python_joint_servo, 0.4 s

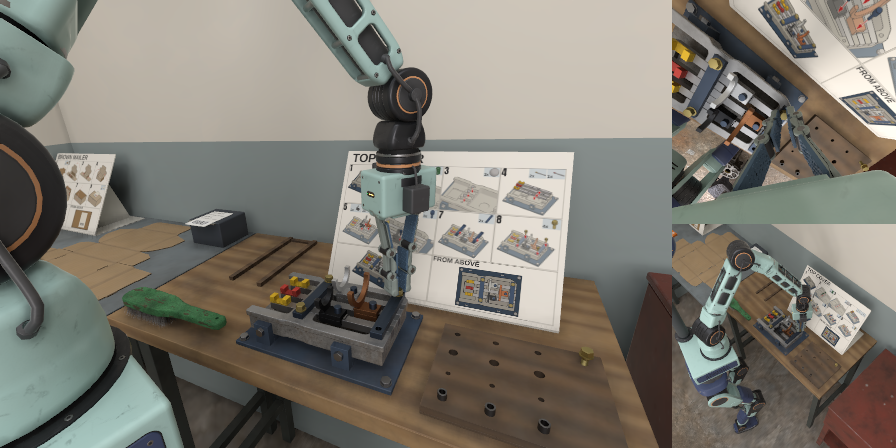R joints -19 33 -30 114 26 40 83, 470 -46 80, 0 1 -100, 94 -35 -1, 12. Torso joints 383. Base. Camera 53 -311 360, 68 64 -34, 67 -74 -6
arm.servo_j([-0.325, 0.577, -0.531, 1.987, 0.451, 0.700, 1.443])
arm.gripper.move(0.012)
torso.move(0.383)
base.move(0.000, 0.000, 0.000)

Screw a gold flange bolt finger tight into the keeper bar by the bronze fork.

arm.servo_j([-0.486, 0.643, -0.742, 1.986, 0.627, 0.757, 2.171])
arm.gripper.move(0.000)
